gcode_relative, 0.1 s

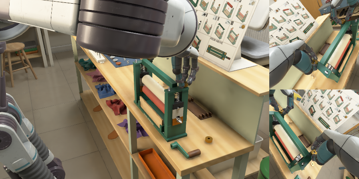R 561 -252 235, 0 0 -100, 91 42 0, 16, tips 17 40 151, 34 76 153, 9 78 153. L 560 50 235, 0 1 -100, -87 49 0, 14, tips 22 -42 152, 35 -77 154, 8 -75 153. Base. Camera 77 -1002 672, 32 82 -47, 92 -38 -4

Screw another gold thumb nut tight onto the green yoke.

T1 G91 G1 X0.0 Y0.0 Z0.0 A0.0 B0.0 C0.0 S1.1
T2 G91 G1 X0.4 Y0.1 Z0.0 A0.0 B0.5 C-4.1 S0.0
